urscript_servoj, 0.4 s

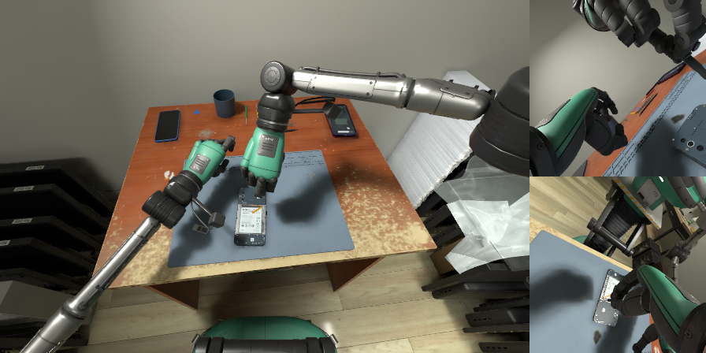R joints 94 21 -97 81 121 -87 -113, 431 -4 849, 8 9 -99, -98 20 -6, 0, tips 13 38 124, 21 48 122, 4 54 123, -9 33 67, -19 34 62. L joints 6 29 -24 111 -5 -8 22, 549 96 824, 73 -26 -63, -52 38 -76, 10, tips 17 -29 107, 18 -65 108, 6 -43 74, -10 -40 66, -21 -40 60. Torso joints 217. Base. Head 0 44. Camera 148 0 1258, 60 0 -80, 0 -100 0
servoj([1.6473, 0.3596, -1.6994, 1.4163, 2.1037, -1.5176, -1.9720]) # right
rq_move(255) # right
set_thumb([0.013, 0.038, 0.124]) # right
set_index([0.021, 0.048, 0.122]) # right
set_middle([0.004, 0.054, 0.123]) # right
set_ring([-0.009, 0.033, 0.067]) # right
set_little([-0.019, 0.034, 0.062]) # right
servoj([0.1009, 0.5106, -0.4123, 1.9341, -0.0850, -0.1455, 0.3789]) # left
rq_move(227) # left
set_thumb([0.017, -0.029, 0.107]) # left
set_index([0.018, -0.065, 0.108]) # left
set_middle([0.006, -0.043, 0.074]) # left
set_ring([-0.010, -0.040, 0.066]) # left
set_little([-0.021, -0.040, 0.060]) # left
set_torso([0.217])
set_base([0.000, 0.000, 0.0000])
set_head([0.0025, 0.7664])

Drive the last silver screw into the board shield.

servoj([1.6420, 0.3562, -1.6979, 1.4149, 2.0901, -1.5180, -1.9680]) # right
rq_move(254) # right
set_thumb([0.011, 0.046, 0.122]) # right
set_index([0.020, 0.047, 0.122]) # right
set_middle([0.005, 0.049, 0.120]) # right
set_little([-0.018, 0.034, 0.063]) # right
servoj([0.1008, 0.5115, -0.4123, 1.9340, -0.0840, -0.1449, 0.3796]) # left
rq_move(228) # left
set_thumb([0.017, -0.028, 0.107]) # left
set_ring([-0.010, -0.040, 0.065]) # left
set_base([0.000, 0.000, 0.0004])
set_head([0.0038, 0.7662])
